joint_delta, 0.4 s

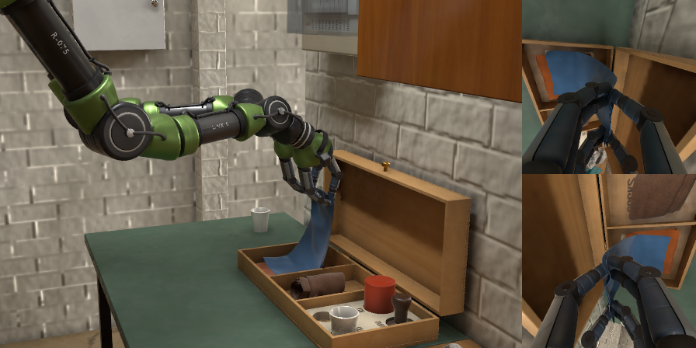R joints -17 26 69 -21 -38 -153, 742 -52 196, 33 4 -94, -94 -1 -33, 0, tips 0 -8 146, 12 6 147, -12 7 148. L joints -18 26 69 -23 -38 -150, 741 42 196, 34 -4 -94, 94 0 34, 0, tips 0 7 146, 12 -5 147, -12 -5 147. Torso joints 772. Base. Camera 91 -1365 586, 35 91 -23, 94 -35 0

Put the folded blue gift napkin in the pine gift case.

R509552368460581545501t500527484i500479489m500477488 L510556362456579550501t500474484i500520489m500520488 B500500500
